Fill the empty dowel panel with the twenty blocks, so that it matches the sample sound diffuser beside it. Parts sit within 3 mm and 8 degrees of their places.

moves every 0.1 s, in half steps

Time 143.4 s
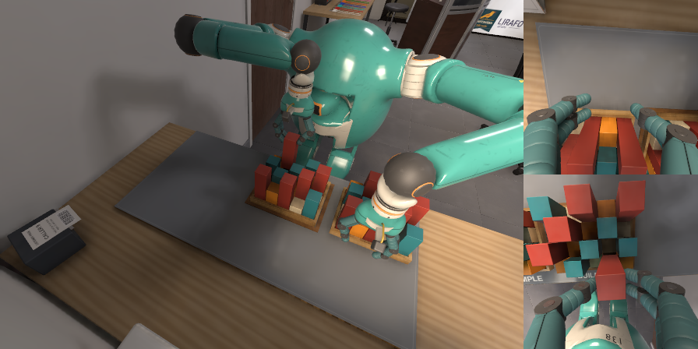C547 R523610392498600500410498543033t500475645i512525646m488525646e455551421 L558624316500600500409500542054t500536645i512465647m488465646e628554342

R500548500e497520495
R500536500
R500522500
R500518500
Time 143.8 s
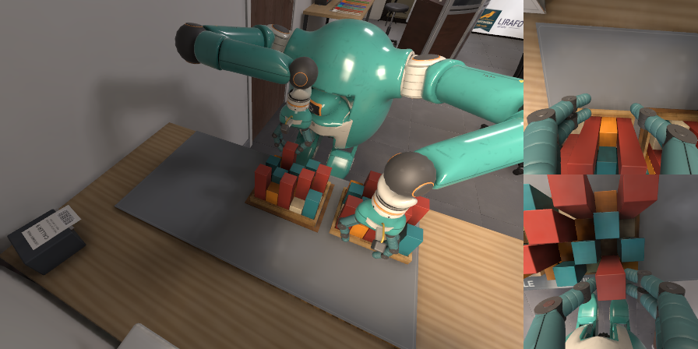C547 R523618392498600500410498543033t500475645i512525646m488525646e454555420 L558624316500600500409500542054t500536645i512465647m488465646e628554342

R500516500
R500514500
R500510500
hold
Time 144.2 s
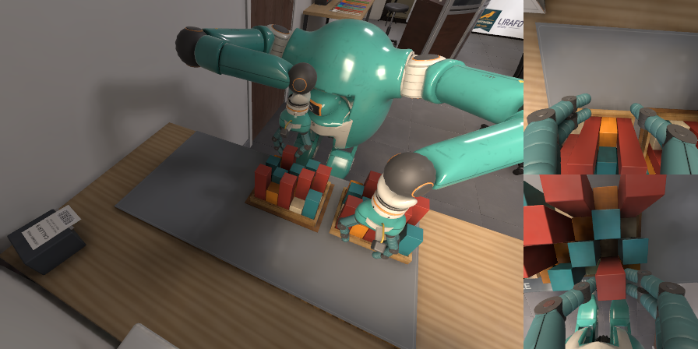C547 R523622392498600500410498543033t500475645i512525646m488525646e454557419 L558624316500600500409500542054t500536645i512465647m488465646e628554342

hold
Rt500513496i500489497m500490497
Rt500504499i500496499m500497499
Rt500499500i500501500m500501500
R500498500t500498500i500502500m500502500
R500486500t500497500i500503500m500503500
R496468499t500496500i500504500m500504500
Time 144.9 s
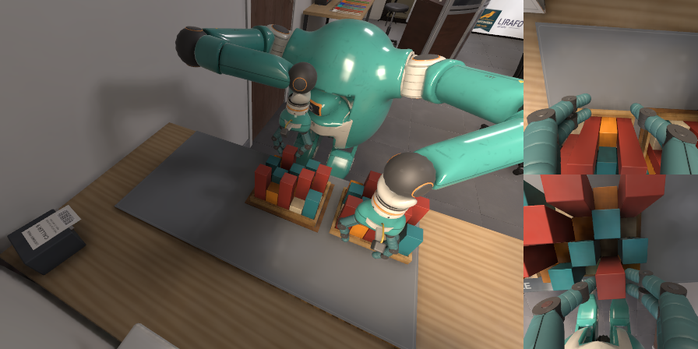C547 R523620392498600500410498543038t500472645i512527646m488527646e454556419 L558624316500600500409500542054t500536645i512465647m488465646e628554342

R484444496t500491500i500508500m500508500
R468428495
R448424493
R432432491500500498500
